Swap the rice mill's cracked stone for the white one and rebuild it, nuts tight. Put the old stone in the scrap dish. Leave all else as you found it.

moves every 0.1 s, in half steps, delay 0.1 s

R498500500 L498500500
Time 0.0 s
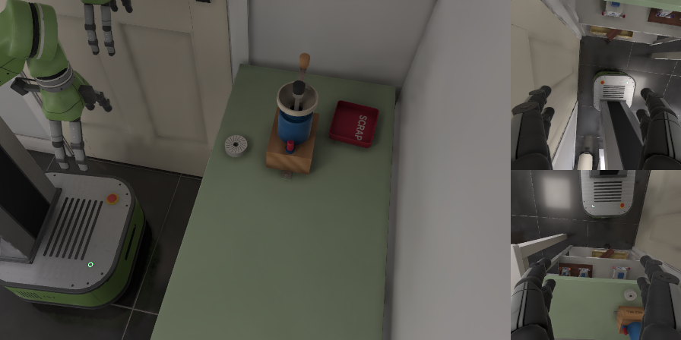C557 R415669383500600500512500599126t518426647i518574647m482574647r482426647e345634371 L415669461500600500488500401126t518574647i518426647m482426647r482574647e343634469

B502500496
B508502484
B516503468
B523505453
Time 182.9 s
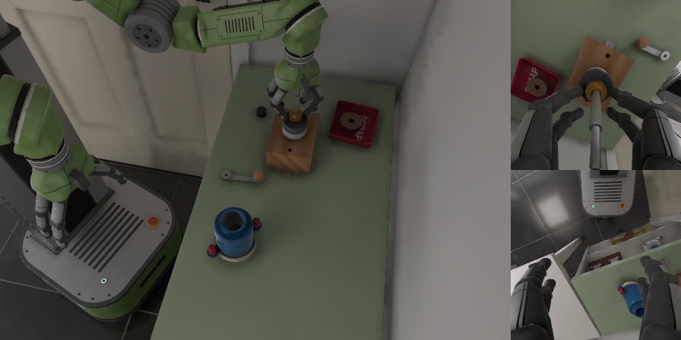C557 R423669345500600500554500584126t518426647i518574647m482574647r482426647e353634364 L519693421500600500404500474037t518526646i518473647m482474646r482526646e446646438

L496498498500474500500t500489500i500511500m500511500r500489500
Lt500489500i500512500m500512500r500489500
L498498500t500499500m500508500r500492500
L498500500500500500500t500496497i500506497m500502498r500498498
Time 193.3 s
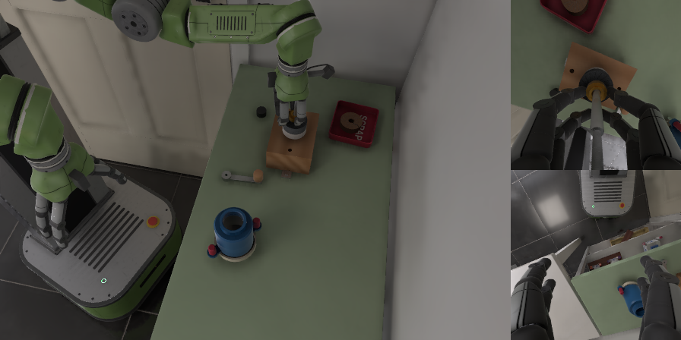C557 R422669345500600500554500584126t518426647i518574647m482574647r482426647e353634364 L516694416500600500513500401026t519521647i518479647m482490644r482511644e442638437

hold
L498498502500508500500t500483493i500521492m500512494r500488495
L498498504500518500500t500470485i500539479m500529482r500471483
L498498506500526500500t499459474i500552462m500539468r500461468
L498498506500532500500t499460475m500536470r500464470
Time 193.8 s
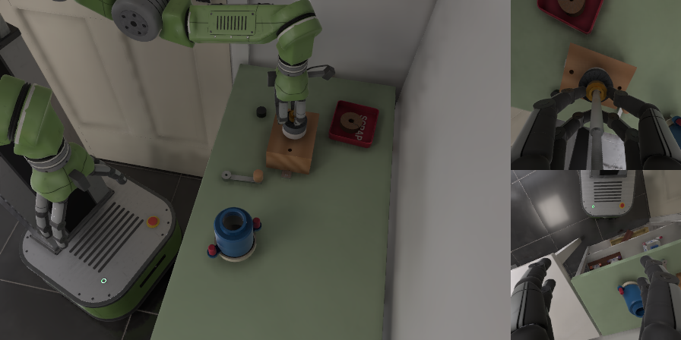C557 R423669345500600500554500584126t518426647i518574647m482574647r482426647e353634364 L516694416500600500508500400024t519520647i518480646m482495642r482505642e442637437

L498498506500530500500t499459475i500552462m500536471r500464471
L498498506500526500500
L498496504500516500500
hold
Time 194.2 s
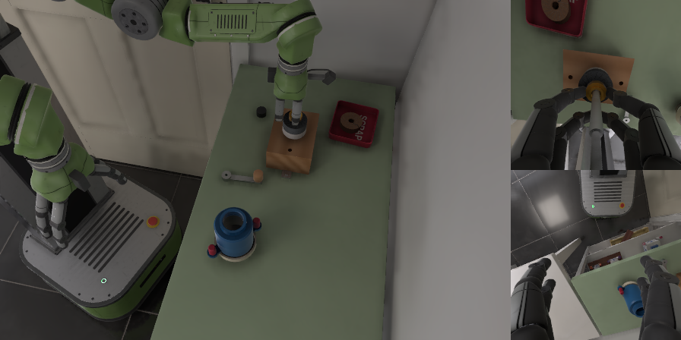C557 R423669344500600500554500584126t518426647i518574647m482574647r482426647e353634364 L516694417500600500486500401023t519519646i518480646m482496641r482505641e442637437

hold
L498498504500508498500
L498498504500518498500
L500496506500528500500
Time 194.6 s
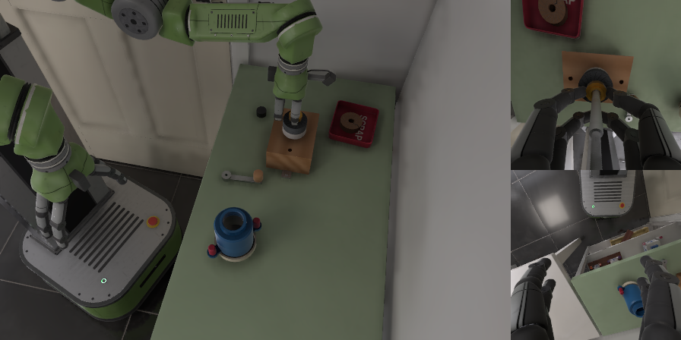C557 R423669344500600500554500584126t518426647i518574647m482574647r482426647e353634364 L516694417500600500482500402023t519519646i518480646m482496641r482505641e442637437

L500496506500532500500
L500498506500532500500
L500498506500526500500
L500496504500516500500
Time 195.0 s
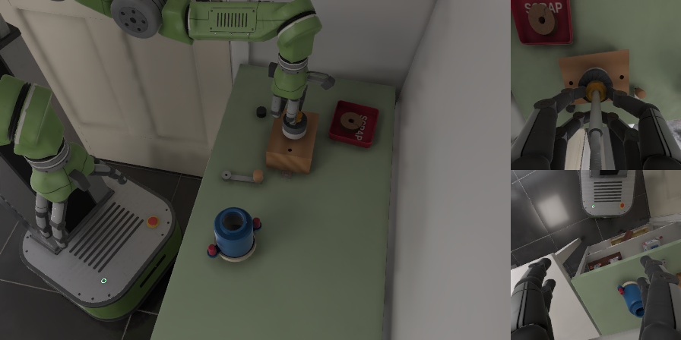C557 R423669345500600500554500584126t518426647i518574647m482574647r482426647e353634364 L517694418500600501462500408023t519519646i518480646m482496641r482505641e442636438

hold
hold
L498498504500510498500
L500498504498520498500
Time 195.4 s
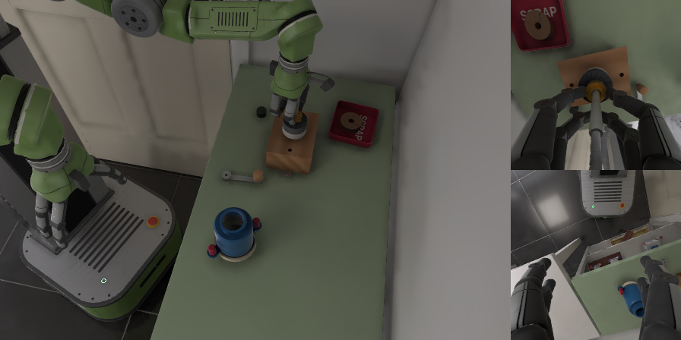C557 R423669344500600500554500584126t518426647i518574647m482574647r482426647e353634364 L517694418499600501456500410023t519519646i518480646m482496641r482505641e442635438

L502498506498528500500
L502496506500534500500
L502496504500534500500
L502498504500528500500
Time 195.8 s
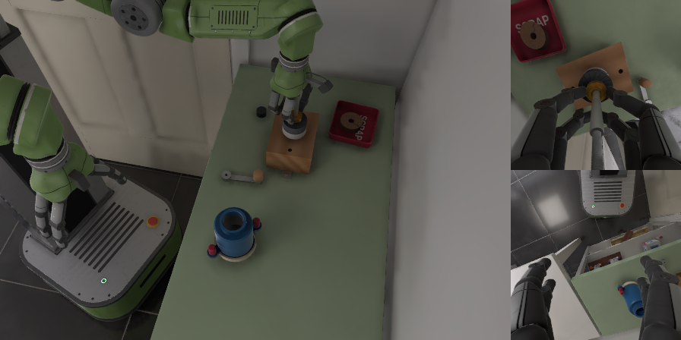C557 R422669344500600500554500584126t518426647i518574647m482574647r482426647e353634364 L517694419500600500441500419023t520520646i518480646m482496641r482505641e442635438

L500498504500518500500
hold
Li501552462
Li501552461
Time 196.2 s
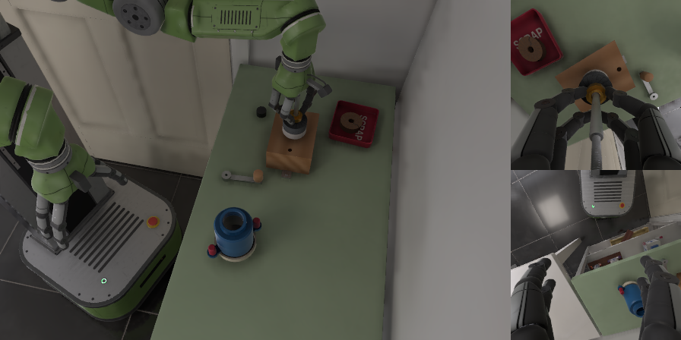C557 R423669344500600500554500584126t518426647i518574647m482574647r482426647e353634364 L518694419500600500431500428022t519519646i518481646m482496641r482505641e443634438

L496498502i501552461
Li501552461
L496496504i502552462
Li502552461
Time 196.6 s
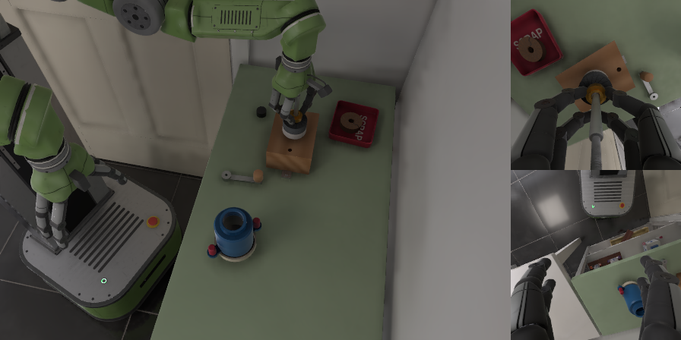C557 R423669344500600500554500584126t518426647i518574647m482574647r482426647e353634364 L518694419500600500431500428022t519519646i518481646m482496641r482505641e443634438

Lt499465481i502547470m500532477r500468477
L494498506t500484494i501523491m500515492r500485492
L492498508t500501500i500500501m500499500r500501500
Lt500501500i500499500m500498500r500502500
L494498506500498500500t499501500i500499500m500497500r500503500
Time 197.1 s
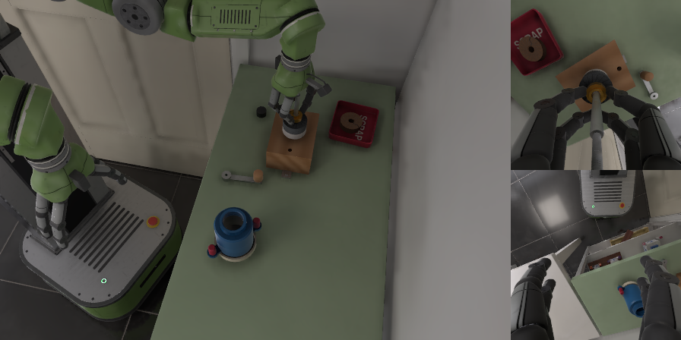C557 R423669344500600500554500584126t518426647i518574647m482574647r482426647e353634364 L518694419500600500431500428026t520522647i518479647m482494642r482507642e443634438

Lt499500499i500499499
Lt500502499i500497499m500495500r500505500
L498500500t500507499i500492499m500484503r500515503
Lt499508500i500493500m500483504r500517504
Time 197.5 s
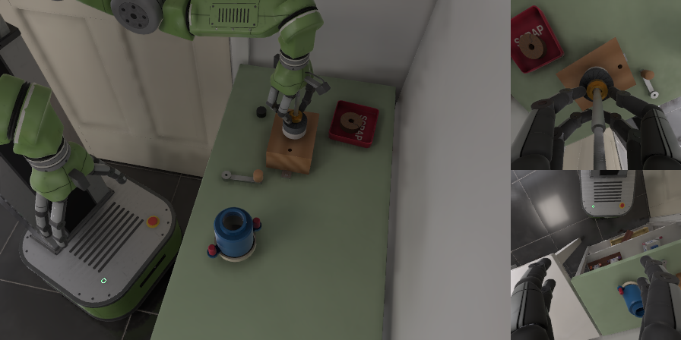C557 R422669345500600500554500584126t518426647i518574647m482574647r482426647e353634364 L517694420500600500431500427032t519525646i518477646m482490642r482511642e443634438

Lt499505500i500496500m500486503r500514503
Lt500499500m500492502r500508502
hold
L496498498r500502501
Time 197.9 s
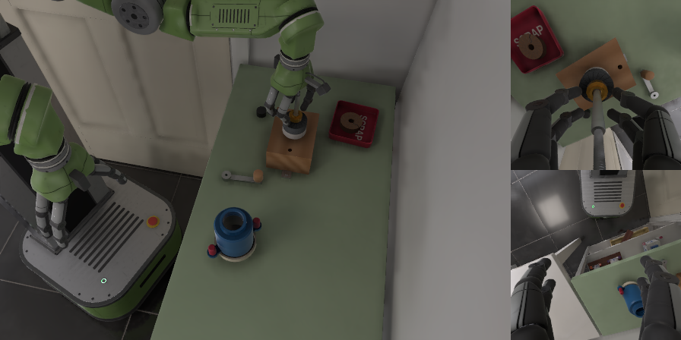C557 R423669345500600500554500584126t518426647i518574647m482574647r482426647e353634364 L517694420500600500431500427042t519530646i518471646m482473646r482527646e443634438

hold
hold
hold
L498486500
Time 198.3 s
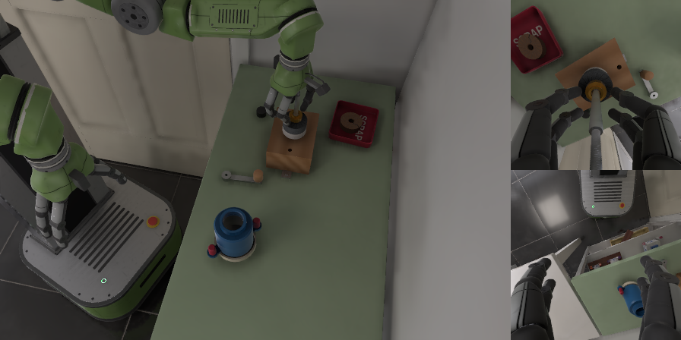C557 R423669345500600500554500584126t518426647i518574647m482574647r482426647e353634364 L517694419500600500431500427041t519528646i518471646m482472646r482528647e442634438

L498468500
L498442500
L498422500
L498410500
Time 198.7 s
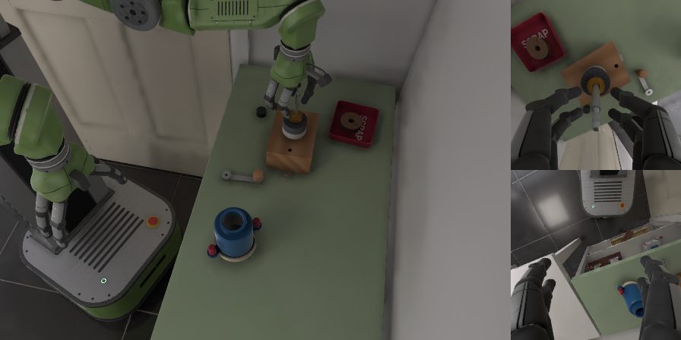C557 R423669345500600500554500584126t518426647i518574647m482574647r482426647e353634364 L517685419500600500431500427041t519528646i518471646m482472646r482528647e443632438

L498408500t500503500i500497500m500496500r500504500
L494412492t500506500i500494500m500493500r500506500
L489418479500496500500m500494500
L478440457500490500500
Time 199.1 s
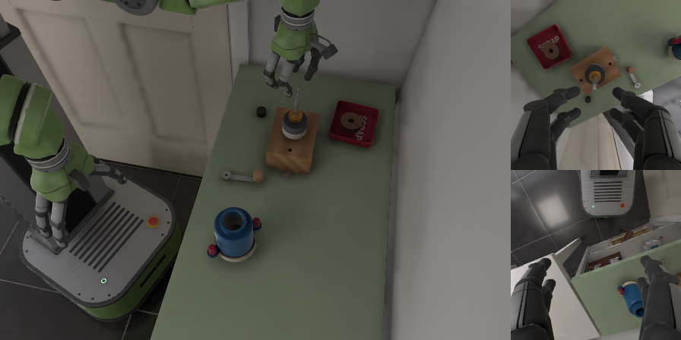C557 R423669345500600500554500584126t518426647i518574647m482574647r482426647e353634364 L517666418501600500432500427049t519533646i518468646m482468646r482532647e444622438

L469464435500486502500
L462496420500484502500
L460522412500484500500
L458538410500482500500
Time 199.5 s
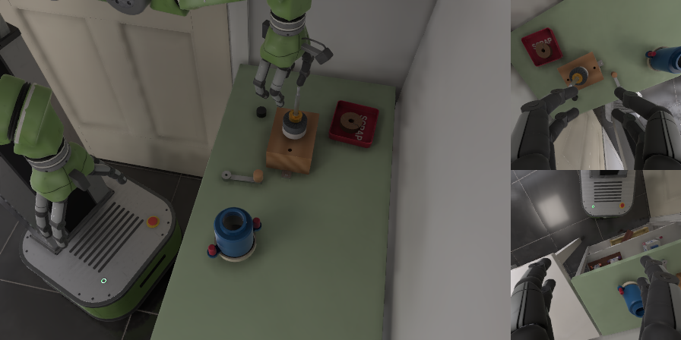C557 R422669345500600500554500584126t518426647i518574647m482574647r482426647e353634364 L510661403500600500440500420052t519534646i518466646m482466646r482534647e442618433

L458540410500482500500
L458538410500482500500
L456538410498482500500
L458540410498482500500
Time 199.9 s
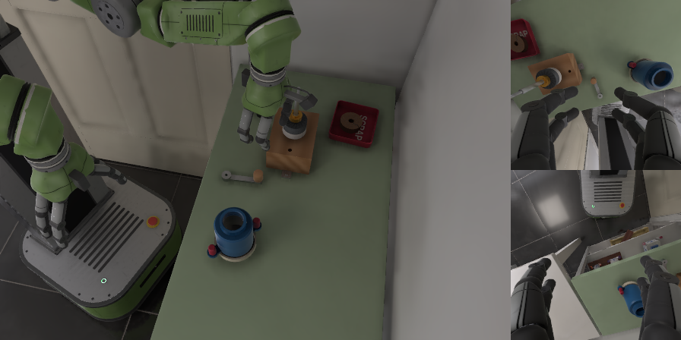C557 R423669345500600500554500584126t518426647i518574647m482574647r482426647e353634364 L502670383500600501451501413053t519534646i518466646m482466646r482534647e439625425

L458540410498482500500
L458540410498482500500
L458538412498482500500
Re502502500 L460536416498484500500e494492460
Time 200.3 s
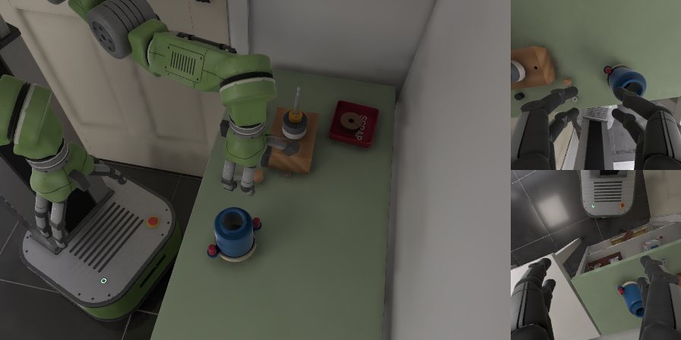C557 R422669344500600500554500584126t518426647i518574647m482574647r482426647e353634364 L493679364500600501463501407053t519534646i518466646m482466646r482534647e438630416

L463534422498486498500
L472524445498488498500
L483516467498492500500
L493506486
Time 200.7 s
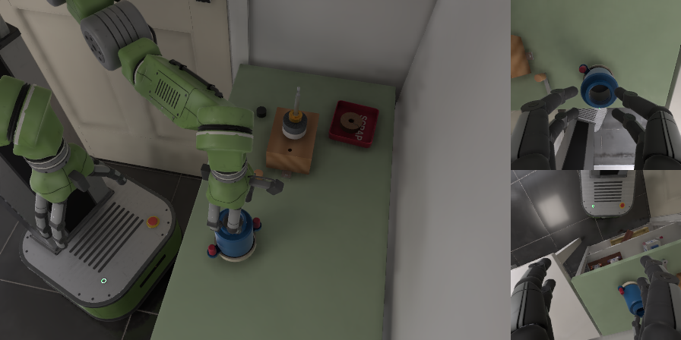C557 R422669344500600500554500584126t518426647i518574647m482574647r482426647e353635364 L487686349500600501473501404053t519534646i518466646m482466646r482534647e437629408

hold
hold
hold
L500498502
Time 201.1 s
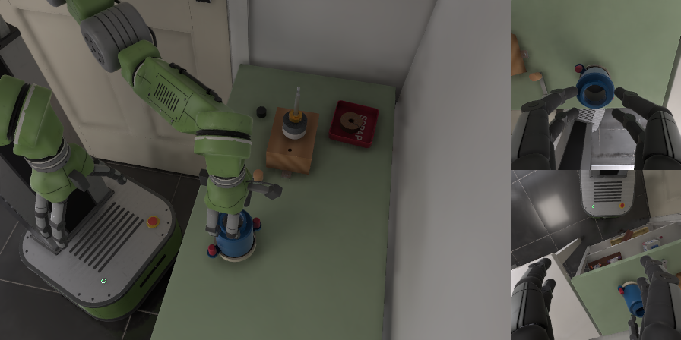C557 R422669344500600500554500584126t518426647i518574647m482574647r482426647e353635364 L486686348500600501474500404053t519534646i518466646m482466646r482534647e437629407

hold
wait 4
L500498504
hold
hold
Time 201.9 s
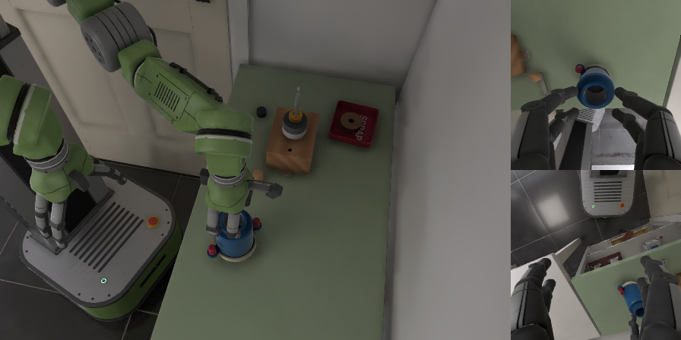C557 R422669344500600500554500584126t518426647i518574647m482574647r482426647e353635364 L486686348500600500473500404053t519534646i518466646m482466646r482534647e437629407

hold
L498512504
L498524504
L498530504
L500526504498500498500t500498500i500502500m500502500r500497500
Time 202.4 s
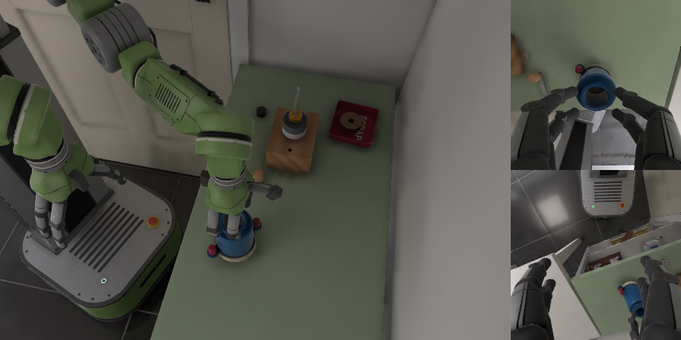C557 R422669344500600500554500584126t518426647i518574647m482574647r482426647e353635364 L486689348500600500473500404053t519534646i518466646m482466646r482534647e437630407

L500516504t500492500i500508500m500508500r500492500
Lt500489500i500512500m500512500r500488500
Lt500489500i500512500m500512500r500488500
Lt500495500m500500501r500496500
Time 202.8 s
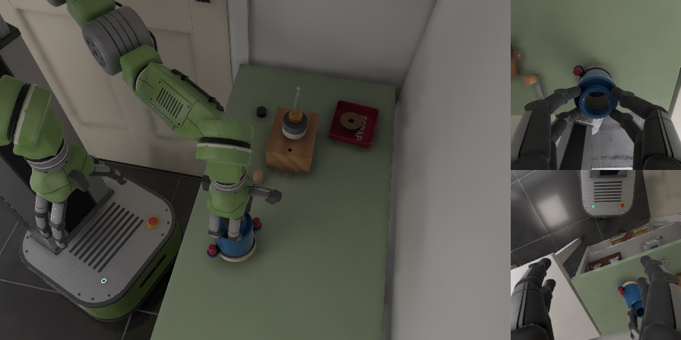C557 R422669344500600500554500584126t518426647i518574647m482574647r482426647e353635364 L486693349500600500473500404039t519527646i518472646m482472646r482527647e436632408

Lt500491497i500514496m500515495r500485495
Lt499481492i500529488m500531487r500470487
Lt499473487i500539479m500541479r500460479
Li500538481
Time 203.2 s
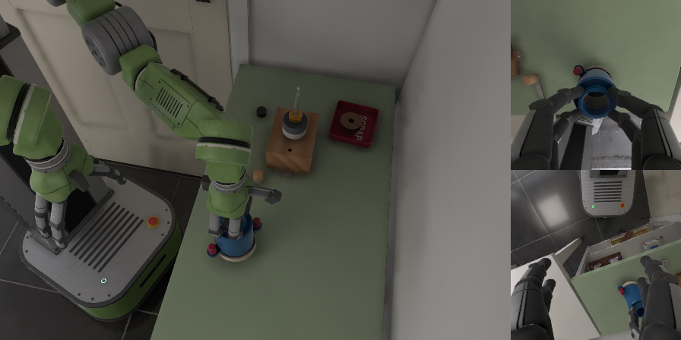C557 R422669344500600500554500584126t518426647i518574647m482574647r482426647e353635364 L486693349500600500473500404034t519524646i518475647m482474646r482525647e436632408

Lt499475489m500539481
L498496500r500461481
L498494500
L498482502
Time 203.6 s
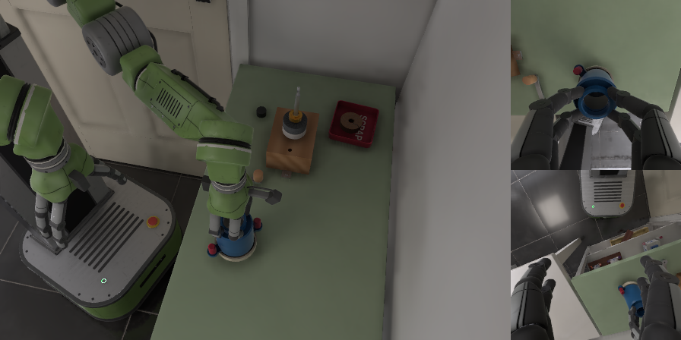C557 R422669344500600500554500584126t518426647i518574647m482574647r482426647e353635364 L486693348500600500473500404031t519523645i518476646m482474646r482525646e436632408

L498466502
L498444502
L500424502
L504412510500496500500
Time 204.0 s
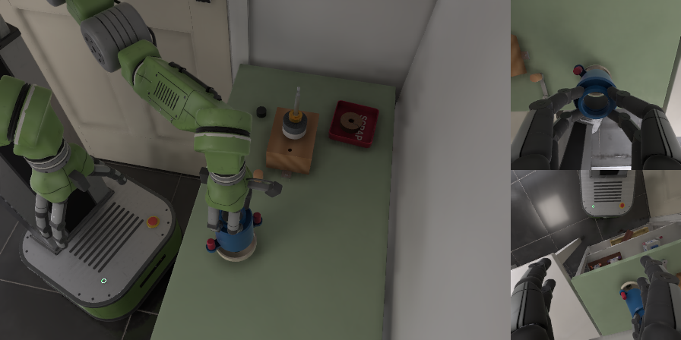C557 R422669344500600500554500584126t518426647i518574647m482574647r482426647e353635364 L486684349501600499473500404031t519523645i518476646m482474646r482525646e436630408

L509412522500492500500
L518416541502488500500
L527426557502482502500
L533440570500478502500
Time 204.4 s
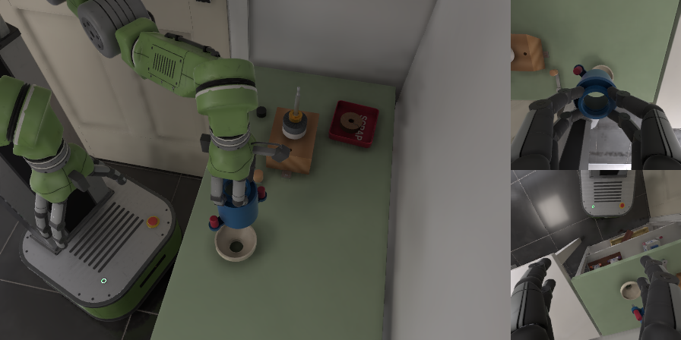C557 R422669344500600500554500584126t518426647i518574647m482574647r482426647e353635364 L489666354501600500480500402031t519523645i518476646m482474646r482525646e437623409

L539452578500476500500
L540458580502474500500
L540458582502474500500
L538458582502474500500
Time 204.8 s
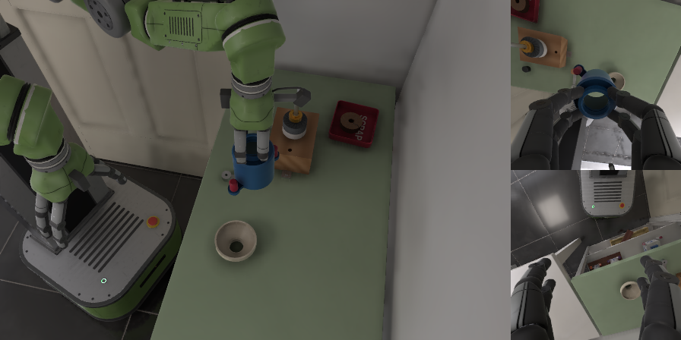C557 R423669345500600500554500584126t518426647i518574647m482574647r482426647e353635364 L498656370501600499498499400031t519523645i518476646m482474646r482525646e440618416

L538458582502474502500
L538458580502474502500
L538458580500474500500
L538460580500474498500
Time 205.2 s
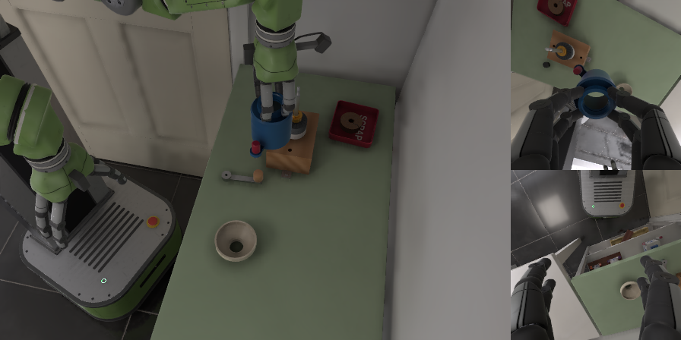C557 R422669344500600500554500584126t518426647i518574647m482574647r482426647e353635364 L506648388500600500518500402031t519523645i518476646m482474646r482525646e443612424

L538458580502474500500
L539458578502474500500
L537460576500474500500
L533468572500476500500
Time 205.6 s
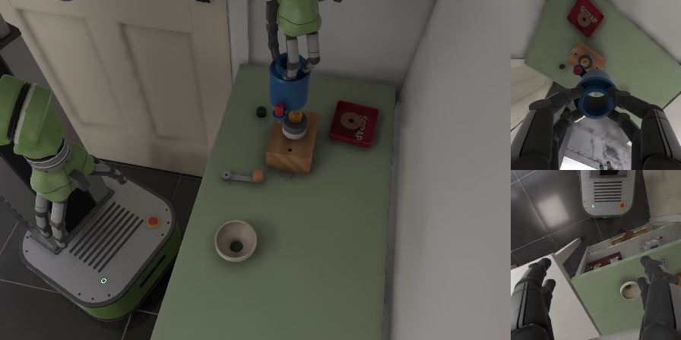C557 R423669345500600500554500584126t518426647i518574647m482574647r482426647e353635364 L515640405500600500537500407031t519523645i518476646m482474646r482525646e447605430

L527482563502480500500
L518514541502488498500e509504514
L507540520502494498500e500524508
L500544506e498530504
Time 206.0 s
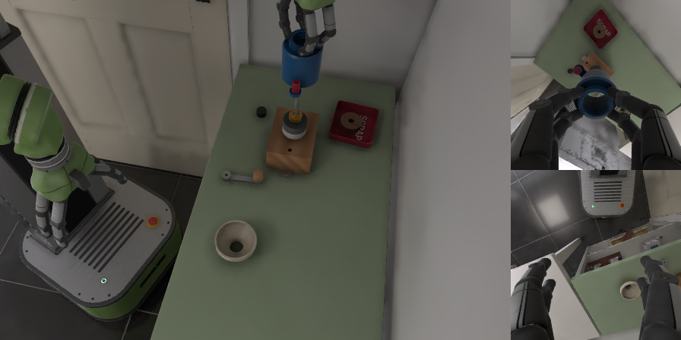C557 R423669345500600500554500584126t518426647i518574647m482574647r482426647e353635364 L521640416500600500548500412031t519523645i518476646m482474646r482525646e450602435

L498532500e498522502
L496518498
hold
hold
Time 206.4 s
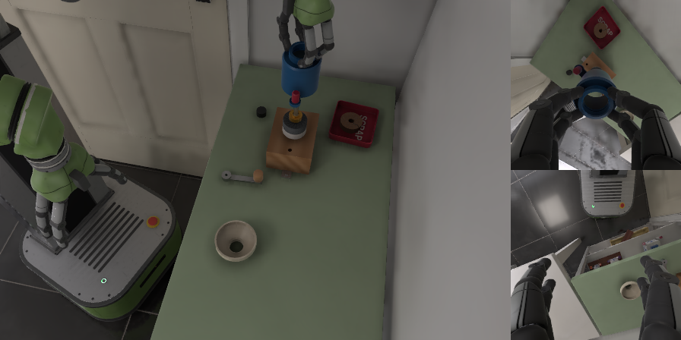C557 R423669345500600500554500584126t518426647i518574647m482574647r482426647e353635364 L521647416500600501548500412031t519523645i518476646m482474646r482525646e450607436

hold
hold
hold
Lt499477490i501537482m501539481r501461480
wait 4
L496496500t498477490i501537481m501539480r501461480
Li501537482m501539480r501461480
Li501537482m501539481r501461480
L496496500i501537482m501539481r501461480
Li501537482m501539481r501461480
L496498500i501537482m501539481r501461480
L498506498500496502500i501537482m501539481r501461480
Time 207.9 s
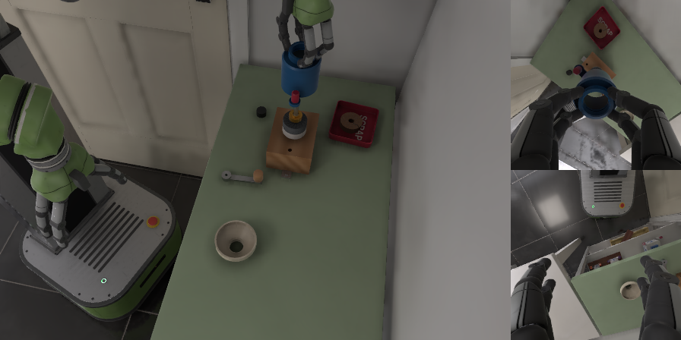C557 R423669345500600500554500584126t518426647i518574647m482574647r482426647e353635364 L521646416500600501548500412031t520523645i518476646m482475646r482525646e449607436

L498518498500494504500i501537482m501539481r501461480
L498536498i502537482m501539481r501461480e502516500
L498552500i502537482m502539481r502461480e496526502
L496560500i502537482m502539481r502461480
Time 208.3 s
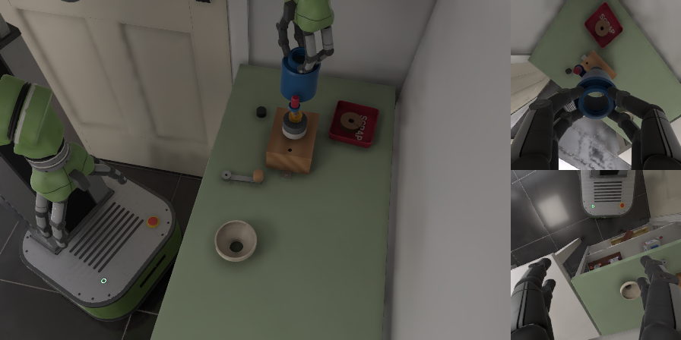C557 R423669345500600500554500584126t518426647i518574647m482574647r482426647e353635364 L521651416498600501550501414031t520523645i518476646m482475646r482525646e450609435

L496564500i502537482m502539481r502461480
L498564500i502537482m502539481r502461480
L498568500i502537482m502539481r502461480
L498566500i502537482m502539481r502461480
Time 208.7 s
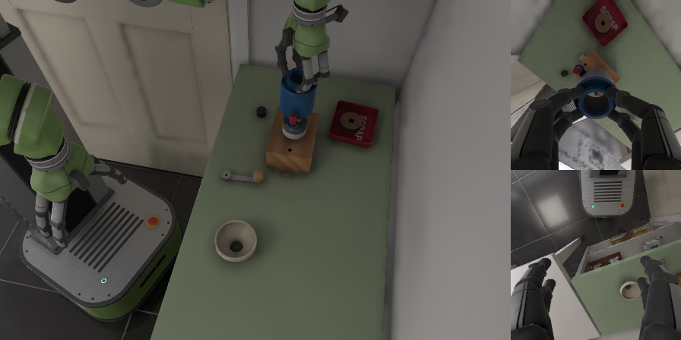C557 R423669345500600500554500584126t518426647i518574647m482574647r482426647e353635364 L521665416498600501550501414031t520523645i518476646m482475646r482525646e449617436

L496564502i502537482m502539481r502461480
L496550502i502537482m502539481r502461480
L496534500i502537482m502539481r502461480
L498514500i502537482m502539481r502461480
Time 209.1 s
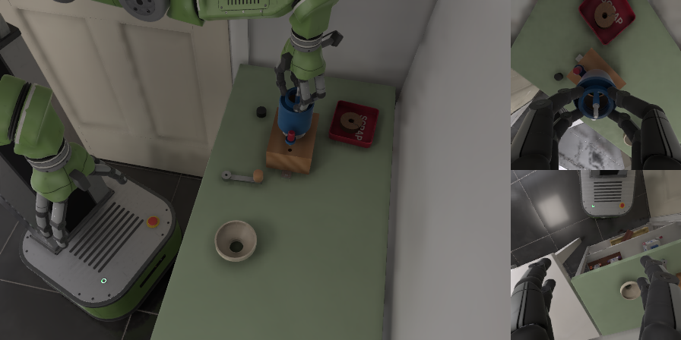C557 R423669345500600500554500584126t518426647i518574647m482574647r482426647e353635364 L521679416498600501550502414031t520523645i518476646m482475646r482525646e448625436

Li502537482m502539481r502461480
Li502537482m502539481r502461480
L496496500i502537482m502539481r502461480
Li502537482m502539481r502461480
Li502537482m502539481r502461480
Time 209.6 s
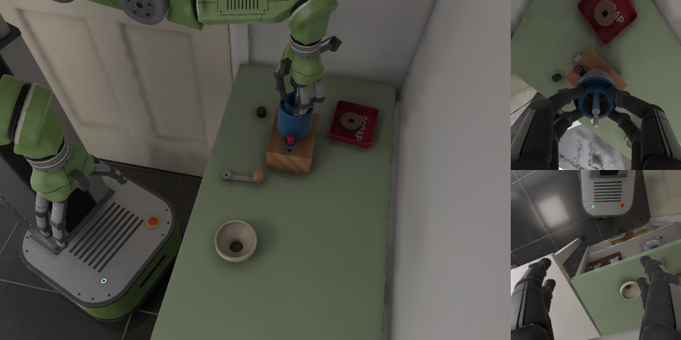C557 R423669345500600500554500584126t518426647i518574647m482574647r482426647e353635364 L521682416498600500550501414031t520523645i518476646m482475646r482525646e447626436

L498496500i502537482m502539481r502461480
Li502537482m502539481r502461480
Li502537482m502539481r502461480
Lt498477491i502537482m502539481r502461480
Li502537482m502539481r502461480
L498498500i502537482m502539481r502461480
Li502537482m502539481r502461480
L498498500i502537482m502539481r502461480
L498500500i502537482m502539481r502461480
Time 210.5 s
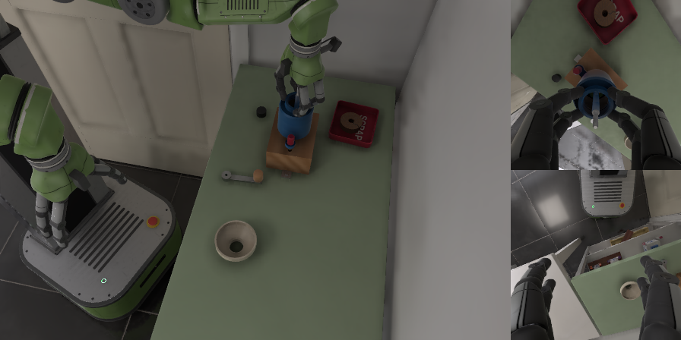C557 R423669345500600500554500584126t518426647i518574647m482574647r482426647e353635364 L521682416498600500550501414031t519523646i518476646m482475646r482525646e447627436

L498504500i502537482m502539481r502461480
L498508500i502537482m502539481r502461480
L496512500i502537482m502539481r502461480
L496516502i502537482m502539481r502461480
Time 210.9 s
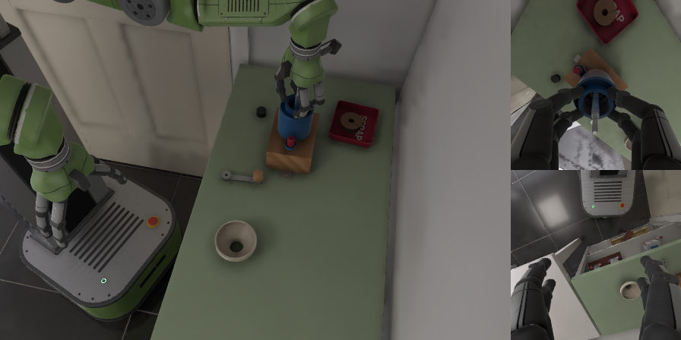C557 R423669345500600500554500584126t518426647i518574647m482574647r482426647e353635364 L521684416498600500550501414031t519523646i518476646m482475646r482525646e448627436

L498516502i502537482m502539481r502461480
L498512500i502537482m502539481r502461480
Li502537482m502539481r502461480
Li502537482m502539481r502461480
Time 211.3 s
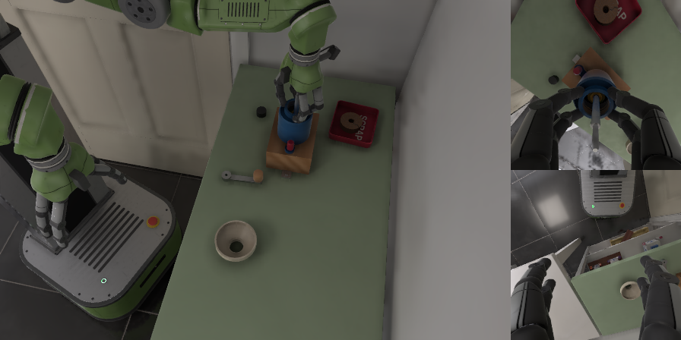C557 R423669345500600500554500584126t518426647i518574647m482574647r482426647e353635364 L521688416499600500550501414031t519523646i518476646m482475646r482525646e447629436

L498500500i502537482m502539481r502461480
Li502537482m502539481r502461480
L498496500i502537482m502539481r502461480
Li502537482m502539481r502461480
Li503537482m502539481r502461480
Li503537482m502539481r502461480
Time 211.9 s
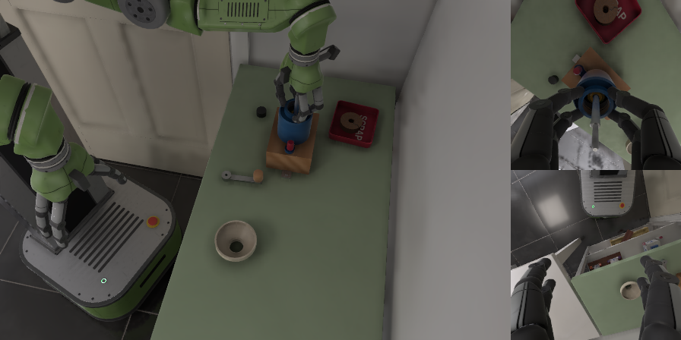C557 R423669345500600500554500584126t518426647i518574647m482574647r482426647e353635364 L521687416499600500550501414031t519523646i518476646m482475646r482525646e447629436

L496498500t499480493i502532486m502534485r502466484
L496500500t499491498i501514496m501515496r501484496
Lt500501500i500500501m500500501r500500501
Li500499500m500499500r500501500
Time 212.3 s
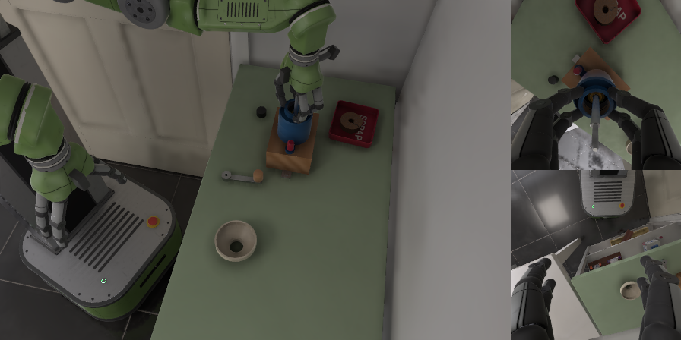C557 R422669345500600500554500584126t518426647i518574647m482574647r482426647e353635364 L521687416499600500550501414033t519524646i518475646m482474646r482526647e447629436

L498502500t500501500i500499500m500499500r500501500
Lt500502499i500499499m500499499r500501499
Lt500504500i500496500m500497500r500504500
Lt499508500i500492500m500493500r500508500
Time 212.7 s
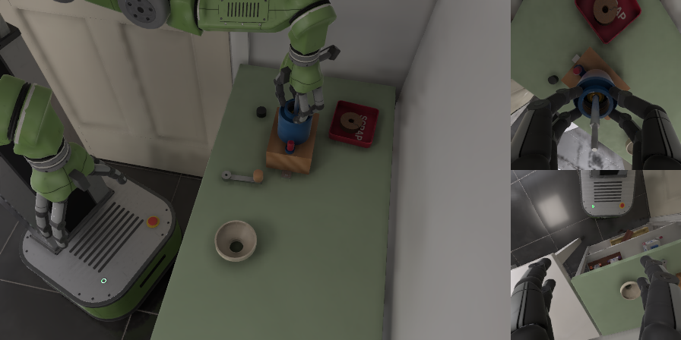C557 R423669345500600500554500584126t518426647i518574647m482574647r482426647e353635364 L521688416499600500550501414038t520527646i518473646m482471646r482527646e447629436

Lt499507501r500509500
L498500500i500496500m500497500r500509500
Lr500507500
L498488500
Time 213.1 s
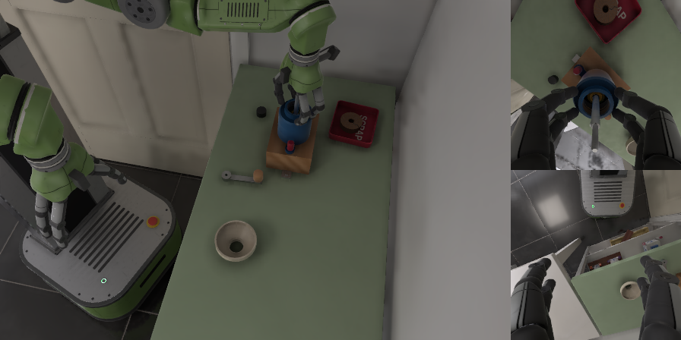C557 R422669345500600500554500584126t518426647i518574647m482574647r482426647e353635364 L521688416498600500550501414052t519534647i518466646m482466647r482535646e447629436

L498470500t500502500i500498500m500498500r500501500
L494456498t500508500i500492500m500492500r500505500
L488448491500502500500t500513500i500487500m500487500r500510500
L471466477500508500500t500516500i500483500m500483500r500515500
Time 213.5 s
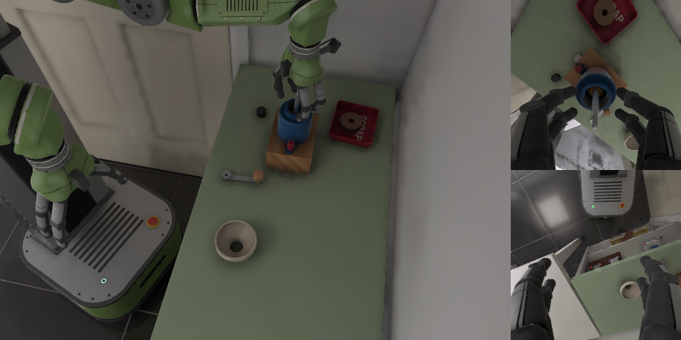C557 R423669345500600500554500584126t518426647i518574647m482574647r482426647e353635364 L520681416499600500550501414062t519539647i518462646m482461647r482540646e447627436

L452496460500514500500t500513500i500486500m500486500r500513500
L434522445500520500500
L423536434500522500500
L421544428500524500500
